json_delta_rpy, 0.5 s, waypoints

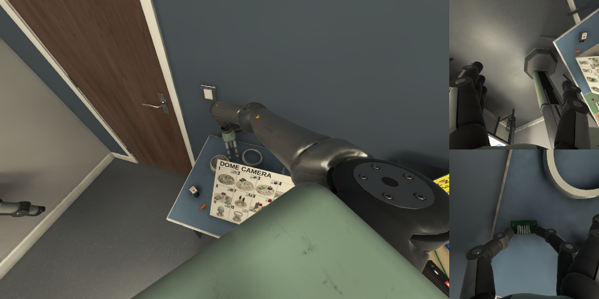R 628 -408 19, -8 -24 -97, -89 45 -4, 34, tips 0 -27 145, 23 103 129, 0 25 147, -23 103 129. L 381 300 467, 0 0 -100, 0 -100 0, 126, tips 0 76 145, 23 -74 147, 0 -74 147, -23 -74 147. Base. Camera 120 -39 758, 53 -32 -78, -52 -86 0

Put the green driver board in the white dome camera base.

{"right": {"rotation": {"roll": 0.2, "pitch": 0.1, "yaw": 0.0}, "grip": 0.09, "thumb": {"thumb_x": 0.0, "thumb_y": 7.3, "thumb_z": 0.0}, "index": {"index_x": 0.0, "index_y": -0.4, "index_z": -0.5}, "middle": {"middle_x": 0.0, "middle_y": -7.3, "middle_z": 0.0}, "ring": {"ring_x": 0.0, "ring_y": -0.4, "ring_z": -0.5}}, "left": {"position": {"x": 0.3, "y": 0.4, "z": -0.2}}, "base": {"forward": 0.1, "left": 0.0, "turn_left": 0.0}}
